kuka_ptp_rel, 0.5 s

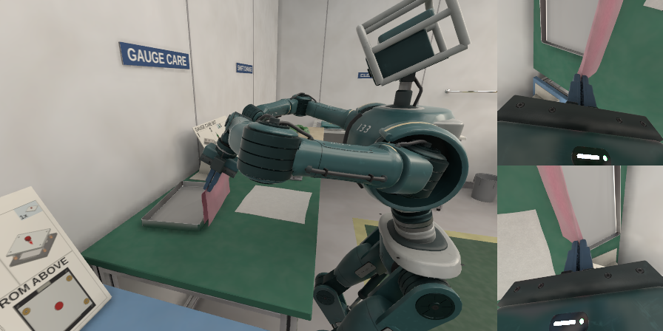R joints 104 29 -99 95 -102 73 -27, 561 -84 1019, 45 6 -89, 88 9 46, 2. L joints 105 36 -99 104 -105 80 -15, 537 143 1022, 46 6 -89, -88 -9 -46, 2. Torso joints 378. Base. Camera 227 753 1324, 27 -90 -33, -96 -29 -1

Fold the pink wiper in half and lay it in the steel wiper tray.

R: PTP_REL {A1 -4.97, A2 0.43, A3 -2.90, A4 -14.36, A5 -14.11, A6 -19.43, A7 -7.12}
R: GRIP(0.0)
L: PTP_REL {A1 -4.36, A2 -13.26, A3 -3.78, A4 -18.25, A5 -18.41, A6 -9.57, A7 4.76}
L: GRIP(0.0)
SET_torso({t1 -0.9})
